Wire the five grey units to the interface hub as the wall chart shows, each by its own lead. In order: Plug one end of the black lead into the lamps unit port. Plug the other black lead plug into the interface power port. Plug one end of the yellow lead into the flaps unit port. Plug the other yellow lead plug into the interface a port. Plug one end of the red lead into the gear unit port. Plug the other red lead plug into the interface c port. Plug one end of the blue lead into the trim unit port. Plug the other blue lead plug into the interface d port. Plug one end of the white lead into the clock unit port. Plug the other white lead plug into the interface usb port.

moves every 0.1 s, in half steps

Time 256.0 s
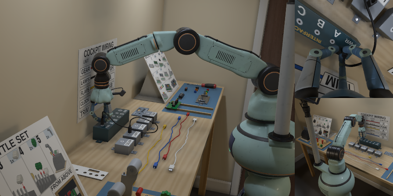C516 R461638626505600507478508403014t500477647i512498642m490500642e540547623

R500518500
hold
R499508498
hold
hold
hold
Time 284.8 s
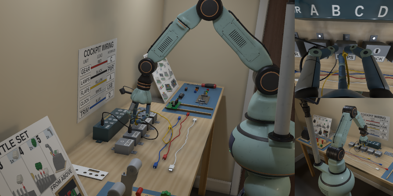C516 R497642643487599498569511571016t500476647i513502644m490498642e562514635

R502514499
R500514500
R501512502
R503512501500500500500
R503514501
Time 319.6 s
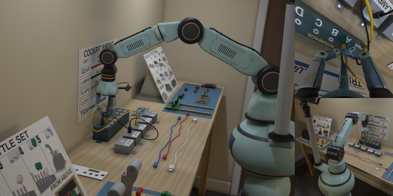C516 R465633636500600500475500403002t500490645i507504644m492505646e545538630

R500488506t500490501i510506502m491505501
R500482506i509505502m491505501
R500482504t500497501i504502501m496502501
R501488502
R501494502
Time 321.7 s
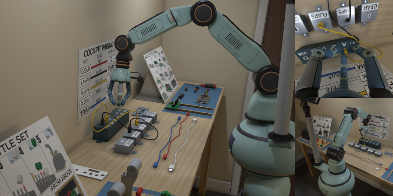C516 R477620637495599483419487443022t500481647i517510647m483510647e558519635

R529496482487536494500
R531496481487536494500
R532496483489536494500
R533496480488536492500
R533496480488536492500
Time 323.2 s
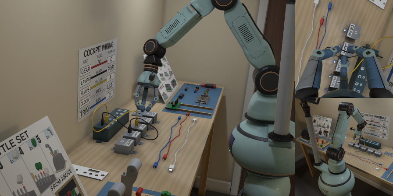C516 R505618619488590458411509545022t500481647i517509647m483510647e575503633

R533502480486534486500
R533502480486532486500
R533504480485532484500
R533504480487532484500
R533506480487532484500
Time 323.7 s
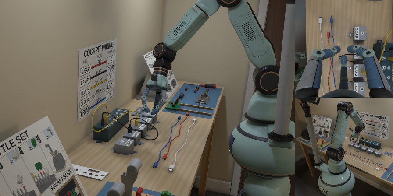C516 R514619613486586451431527568022t500481647i517510647m483510647e580500633

R532508478484530483500
R529512482484530483500
R528514484484530483500
R528516484486530482500
R527518483486532482500
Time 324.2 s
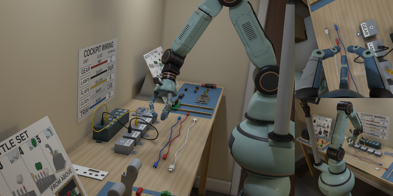C516 R522622608484581444459546579022t500481647i517510647m483510647e580499633

R524522484484530481500
R523524487484528481500
R522528489486528480500
R522530489486530480500
R519536488485530478500
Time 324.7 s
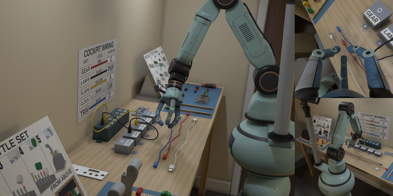C516 R528629604482576438491562578022t500481647i517509647m483510647e576502635

R515540490483528479500
R512538493486522482500
R509532496490520485500
R507522497491514488500
R506514498495508493500
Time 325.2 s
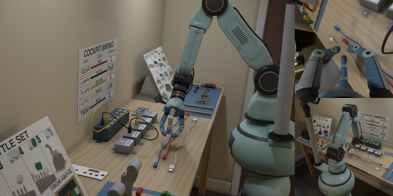C516 R531638602480571433517570569022t500481647i517509647m483510647e567510638

R504508499499504496500
R501504497499502498500
hold
hold
hold
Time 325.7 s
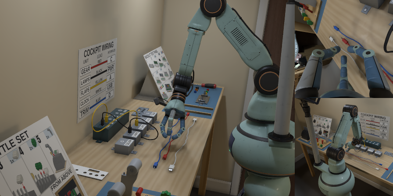C516 R532639601480571432520570568022t500481647i517510647m483510647e566511638

R496520484t500505500i496498500m504497500
R493540466
R491550456t500502500i498499500m502499500
R491546461t500506498i493496497m507496497
R494540474500500500500t500501500i498499500m502499500
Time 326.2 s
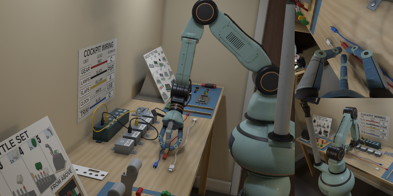C516 R530649592481571432520571568010t500487646i512507646m488506646e558518634

R498532490
R506524498
R508516499
R509502496
R508486499
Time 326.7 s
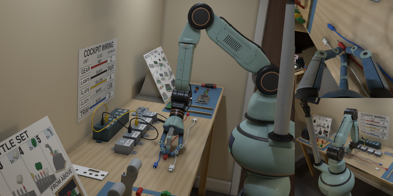C516 R531653591481571432519571568011t500487647i512507647m488507647e554523633

R507470512
R506462526
R504460531
R505466528
R504476520
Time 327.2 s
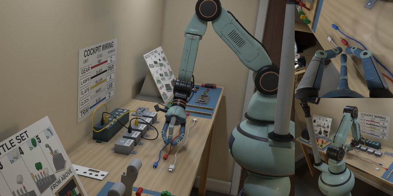C516 R532645597481571432519570568011t500487647i512507647m488507647e562515637

R501484513
R499492507
R500496504
hold
hold
hold
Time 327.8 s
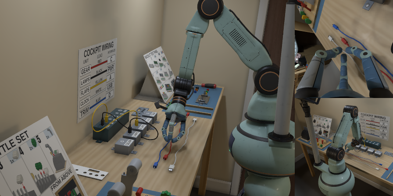C516 R533642599481571432520570568011t500487647i512507647m488507647e564513638

R496516478500504500500t500494500i505503500m495503500
R490532459500508500500
R487538451500508500500
R487534458500508500500i502501500
R493530471
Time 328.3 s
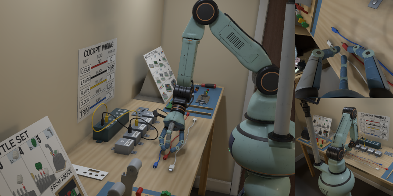C516 R530649590477571433523571567022t500481647i516510647m484509647e557519631

R495526483
R496522491
R499518496
R500512500
hold
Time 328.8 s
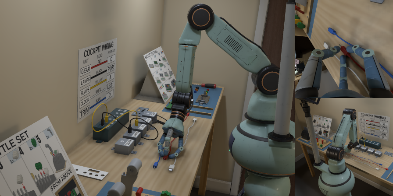C516 R529654588477571433524571567020t500481647i516507646m484507646e553524630

Ri501504501m500504501
hold
Ri501505502m500505502
Ri501506502m500506502
Ri501507502m500507502
hold
Rt500495500i491498500m509498500
Ri485494493m515494493
Ri486495493
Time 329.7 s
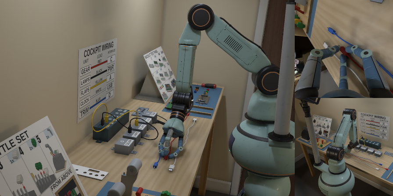C516 R529655588477571433524571567017t500477647i513504646m488504646e553524630

Rt500498500i490499495m510498494
Ri490501496m510501496
hold
hold
hold
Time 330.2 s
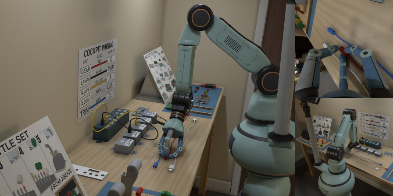C516 R529655588477571433524571567017t500475647i512504645m488504645e553524630

hold
hold
R498472501503500501500
R496440500506500500500
R493418499517500495500
R488412498526500490500
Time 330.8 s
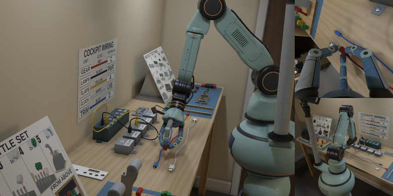C516 R528642588478577440525564573017t500475647i512505645m488504645e563513627

R478416500530498490500
R473428502532498489500
R467442503534500489500
R463456504537500490500
R458468504537500490500
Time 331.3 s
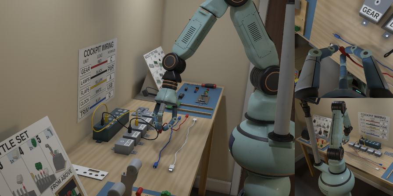C516 R520626589487593466529536589017t500475647i512505645m488504645e581499620

R455478505536500488500
R454488508536500488500
R454494508537500490500
R454498508537498490500
R453500506537498490500
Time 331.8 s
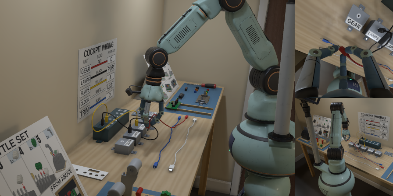C516 R508623592497600499531502595017t500475647i512505645m488504645e575503612

R451500507537500490500
R453502506537500490500
R455504505537500490500
R455506507537500490500
R457506504537498490500
